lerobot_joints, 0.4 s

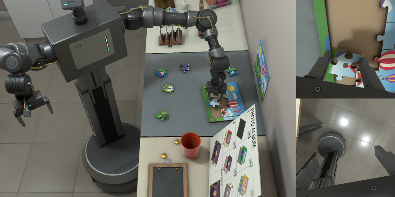R joints -18 141 38 114 -74 46 147, 414 -367 1419, 0 0 -100, 0 -100 0, 110. L joints 77 65 -112 84 -55 -1 70, 441 545 947, 0 -1 -100, 64 77 -1, 55. Torso joints 934. Base. Camera 1416 -296 2557, -57 25 -78, 49 87 -8
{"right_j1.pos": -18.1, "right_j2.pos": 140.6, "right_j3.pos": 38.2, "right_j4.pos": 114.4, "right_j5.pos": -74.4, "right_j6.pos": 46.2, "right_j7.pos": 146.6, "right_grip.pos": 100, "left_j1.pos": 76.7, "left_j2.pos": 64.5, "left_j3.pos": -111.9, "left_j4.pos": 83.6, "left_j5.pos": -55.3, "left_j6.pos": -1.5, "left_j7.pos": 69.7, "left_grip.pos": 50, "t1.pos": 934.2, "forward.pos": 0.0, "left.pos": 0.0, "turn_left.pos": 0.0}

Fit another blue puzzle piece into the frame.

{"right_j1.pos": -18.1, "right_j2.pos": 140.5, "right_j3.pos": 38.2, "right_j4.pos": 114.4, "right_j5.pos": -74.4, "right_j6.pos": 46.1, "right_j7.pos": 146.6, "right_grip.pos": 100, "left_j1.pos": 74.1, "left_j2.pos": 59.8, "left_j3.pos": -109.9, "left_j4.pos": 67.2, "left_j5.pos": -55.6, "left_j6.pos": 5.0, "left_j7.pos": 75.5, "left_grip.pos": 44, "t1.pos": 934.2, "forward.pos": 0.0, "left.pos": 0.0, "turn_left.pos": 0.0}
